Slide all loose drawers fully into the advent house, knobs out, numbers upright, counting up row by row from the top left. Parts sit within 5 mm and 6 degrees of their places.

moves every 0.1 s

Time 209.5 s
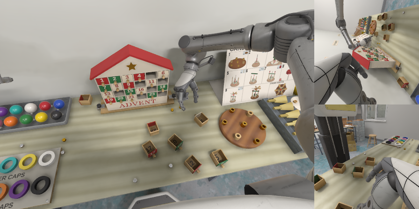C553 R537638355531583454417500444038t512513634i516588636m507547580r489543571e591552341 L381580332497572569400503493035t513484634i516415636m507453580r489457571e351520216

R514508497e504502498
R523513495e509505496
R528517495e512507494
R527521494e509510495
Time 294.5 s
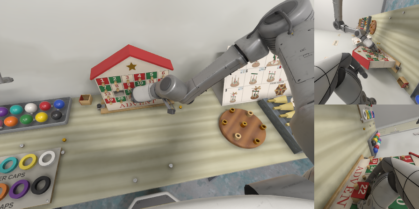C553 R482640366490577563401500484028t513519634i516579636m507549567r489546560e582547345 L381581332497572569400503493035t513484634i516415636m507453580r489457571e351520216

Rt499495500i500506500m500499504r500499503
Ri500505499m500499506r500498506
Rt499496500m500500506r500497507
R501500499i501500500m500500507r500499506
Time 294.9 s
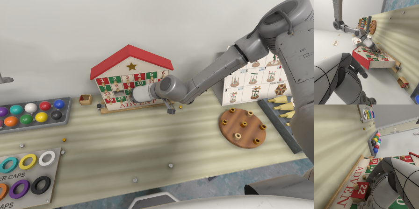C553 R482640366490577563401500484034t513515634i516584635m507548573r489544566e582547345 L381580332497572569400503493035t513484634i516415636m507453580r489457571e351520216

R502500494t500496499i501501500m500500506r500499505
R503500487m499499505
R504500480t500501500i500501500r500500502
R504502476t501503500r500500501
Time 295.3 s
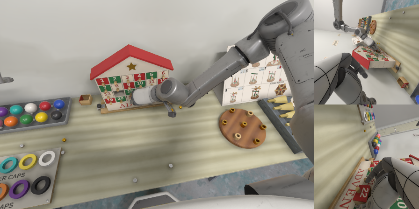C553 R483640362490577563401500484038t512512633i516585635m507547579r489543570e582548344 L381581332498572569400503493035t513484634i516415636m507453580r489457571e351520216

R500505478m500500501
R495509483t500502500
R488510489
R484509493e480510504
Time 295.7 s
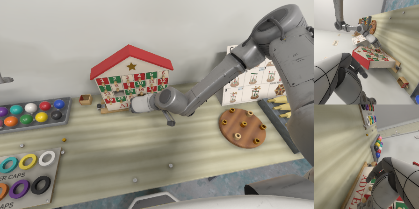C553 R481643354490577563401500484034t513516634i516585635m506547580r489543571e579552345 L381580332497572569400503493035t513484634i516415636m507453580r489457571e351520216

R485505498e481503504
R489501502
R494499506
R498499510
